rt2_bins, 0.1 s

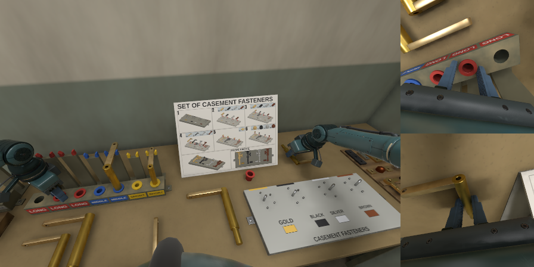R 562 -510 17, 40 1 -92, -4 100 0, 18. L 484 410 57, 2 -1 -100, 56 83 0, 40. Base. Camera 113 -14 571, 76 -12 -64, -16 -99 0

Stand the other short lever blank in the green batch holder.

0 128 128 131 128 128 128 255 128 128 130 128 128 128 140 128 128 128
